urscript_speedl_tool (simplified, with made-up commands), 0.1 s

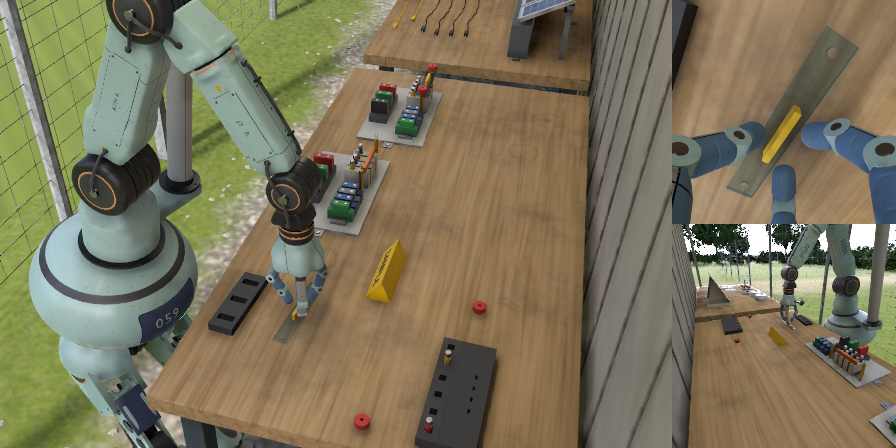R -64 902 965, 1 100 0, 93 -1 -37, 30, tips 0 -23 146, 20 11 146, -20 11 146. Base. Camera 935, 0 60 80, 100 0 0

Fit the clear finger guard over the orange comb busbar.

speedl(in_tool([-0.002, 0.002, 0.033, 0.00, 0.00, 0.00]), a=5)
rq_move(202)
set_thumb([0.000, 0.000, 0.000])
set_index([0.000, 0.000, 0.000])
set_middle([0.000, 0.000, 0.000])
set_base([0.000, 0.000, 0.00])
